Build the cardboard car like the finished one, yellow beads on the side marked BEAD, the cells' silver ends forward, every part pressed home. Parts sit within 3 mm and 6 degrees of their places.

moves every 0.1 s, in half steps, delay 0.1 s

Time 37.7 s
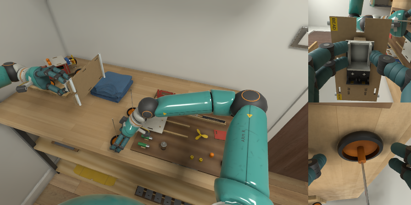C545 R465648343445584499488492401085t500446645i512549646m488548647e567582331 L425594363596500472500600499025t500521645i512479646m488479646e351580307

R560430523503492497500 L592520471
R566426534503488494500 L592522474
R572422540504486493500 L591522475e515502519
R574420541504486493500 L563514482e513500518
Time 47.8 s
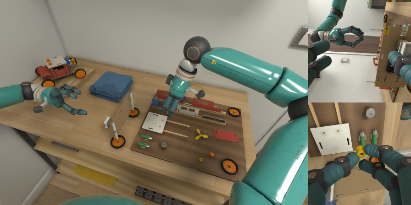C545 R511610352475597494464485408002t500491645i512514647m488506646e586564312 L432610356596499472501600499077t500548645i512453647m488454646e351584307

R421500577501556501500t500503499i500496499m500499500
R421500577503558500500i500495499
R422500575500558500500t500504498i500495498m500498499
R422500575501556501500t500504498i500494498
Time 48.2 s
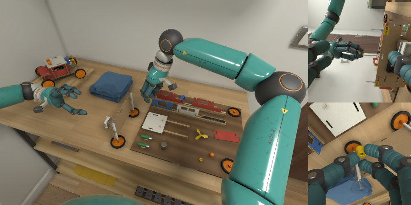C545 R494610369475597505429485431001t500491645i512514647m488505646e570560323 L432610356596499472501600499077t500548645i512453647m488454646e351585306

R422500575503556500500
R426500571503552500500
R452500543501532501500
R485500513501512501500
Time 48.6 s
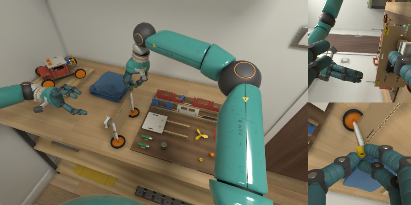C545 R477610385479597515408486465000t500492645i512513647m488504645e548559330 L432610356596499472501600499077t500548645i512453647m488454646e351585306

R501498501t500503499
R503500500t500501500i500496499m500501501
hold
R503506500499500501500
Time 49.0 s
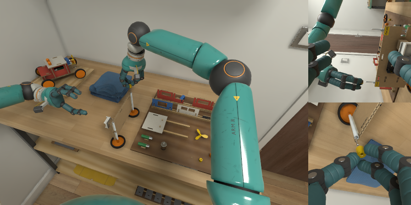C545 R475610387480596517406485470000t500491645i512513647m488504645e545559331 L432610356596499472501600499077t500548645i512453647m488454646e351585306

R507512501499500504500t500502499
R506514500
R503510500
R500508500
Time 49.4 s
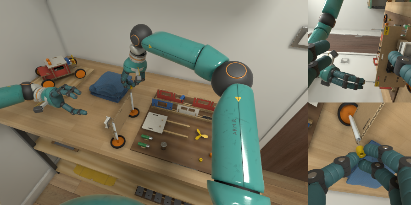C545 R476612387478596516406483470001t500491645i512513647m488505646e547560331 L432610356596499472501600499077t500548645i512453647m488454646e351585306

R500508500
hold
hold
R500500500
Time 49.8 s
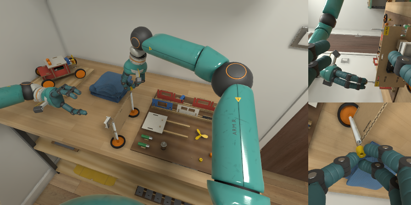C545 R476613387478596516406483470001t500491645i512513647m488505646e548561331 L432610356596499472501600499077t500548645i512453647m488454646e351585306

hold
R500502500
R500510500
R500516500
R500520500
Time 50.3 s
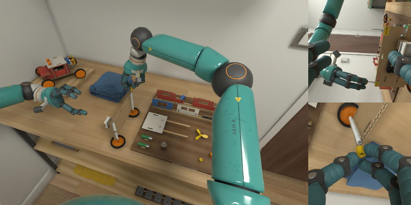C545 R476614387478596516406483470001t500491645i512513647m488505646e548561331 L432610356596499472501600499077t500548645i512453647m488454646e351585306

R500520500
R500514500t500501500i500499500
Rt500499500i500501500m500501500
Rt500498500i500502500m500503500
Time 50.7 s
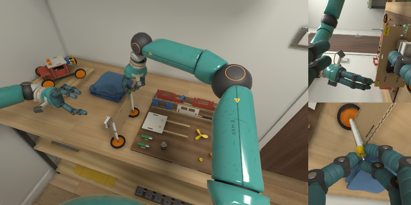C545 R476618387478596516406483470001t500491645i512514647m488505646e548563332 L432610356596499472501600499077t500548645i512453647m488454646e351585306

Rt500496500i500503500m500504500
Rt500495500i500504500m500505500
Rt500495500m500508500
Rt500496500i500500499
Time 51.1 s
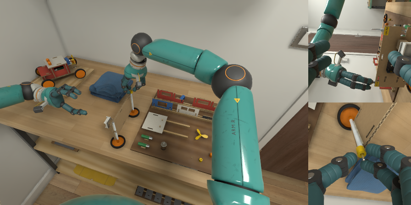C545 R476618387478596516406483470009t500487645i512517647m488509646e548563332 L432610356596499472501600499077t500548645i512453647m488454646e351585306

Ri500498499
hold
Ri500499500
Rm500501500
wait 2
R506464497499496499500
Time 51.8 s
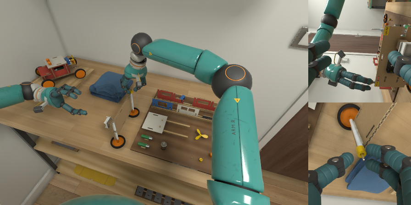C545 R476618387478596516406483470016t500483645i512516647m488515646e548563332 L432610356596499472501600499077t500548645i512453647m488454646e351585306

R515434487500490500500t500497500i500502500m500503500
R542446460500472500500
R575482433500454500500e592488468
R593498420500444500500e612502459
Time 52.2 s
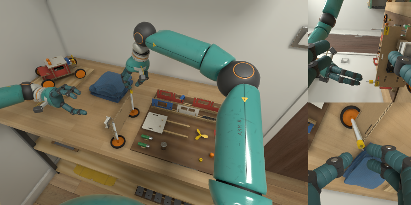C545 R480609383477596514410484460019t500481645i512517647m488518646e553559329 L431610356596499472501600499077t500548645i512453647m488454646e351584306

R594500416500440500500e609512453
R594502413500440500500e600514448
R596502414500440497500
R596502414500438497500
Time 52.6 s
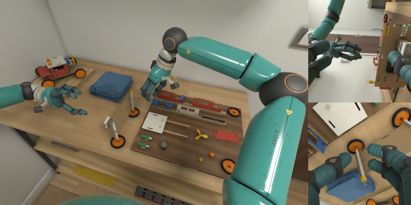C545 R500608365473596504434484426021t500480645i512518647m488518646e577560319 L432610356596499472501600499077t500548645i512453647m488454646e351584307

R593504414499438499500
R592512416499440499500
R589524419499442499500
R581552428500448500500
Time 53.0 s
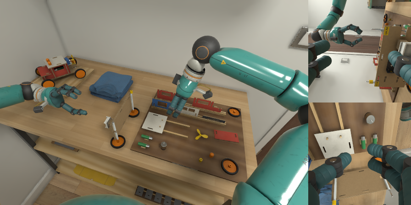C545 R521609346475596493473486405021t500480645i512518647m488519646e594564305 L432610356596499472501600499077t500548645i512453647m488454646e351584307

R571578435500454500500
R562594445499460499500
R555602450499464499500
R553606451499466499500
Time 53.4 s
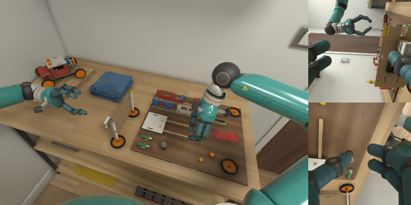C545 R536624332478596485508486401021t500480645i512518647m488519646e605570290 L432610356596499472501600499077t500548645i512453647m488454646e351584307

R549598456500468500500
R530560473500480500500
R511520491
R500502500
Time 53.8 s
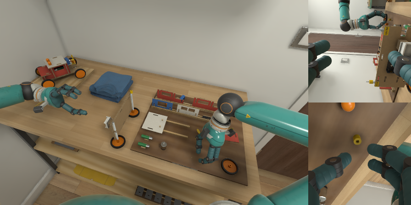C545 R546643323482596480529486405021t500480645i512518647m488519646e609574282 L432610356596499472501600499077t500548645i512453647m488454646e351584307

hold
R500502500
R500518500
R499534501
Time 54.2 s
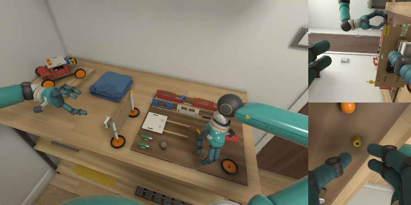C545 R546644323482596480529485405021t500480645i512518647m488519646e609574282 L432610356596499472501600499077t500548645i512453647m488454646e351584307

R499534501
R500524500
Re497496503
R501506499
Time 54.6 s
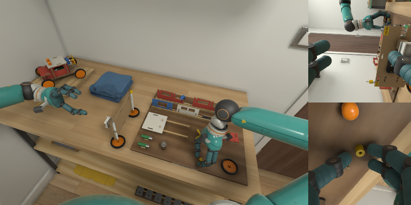C545 R546650323482596480529486405020t500481645i512518647m488519646e609576284 L432610356596499472501600499077t500548645i512453647m488454646e351584307

hold
Rt500502501i500496500m500497500
Rt500503501i500495500m500496500
Ri500495500
